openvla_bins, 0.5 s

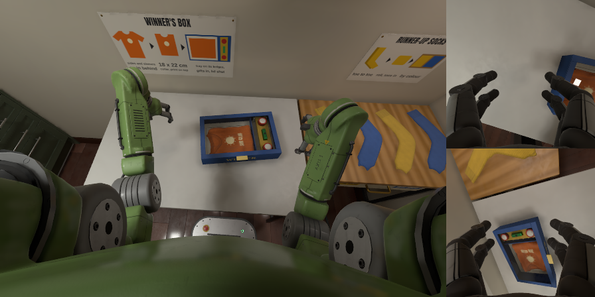R 309 -44 684, 9 11 99, -24 97 -9, 100, tips 19 -58 147, 18 58 147, -18 58 147, -18 -57 147. L -274 -120 755, -5 25 97, 96 -25 12, 80, tips 19 48 147, 18 -48 147, -18 -48 146, -18 48 147. Base. Camera 835, 0 -44 -90

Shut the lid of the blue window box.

done
